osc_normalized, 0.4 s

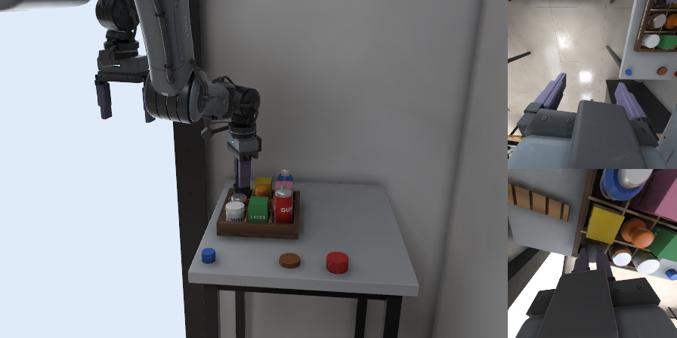R 530 -210 75, 1 1 -100, -79 -61 -1, 18. L 321 -22 288, 0 0 -100, 0 -100 0, 94. Base. Camera -601 -572 555, 90 26 -35, 28 -96 0

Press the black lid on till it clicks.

[-0.038, 0.001, -0.061, 0.000, 0.000, 0.000, 0.63, 0.000, 0.000, 0.000, 0.000, 0.000, 0.000, -1.00, 0.000, 0.000, 0.000]
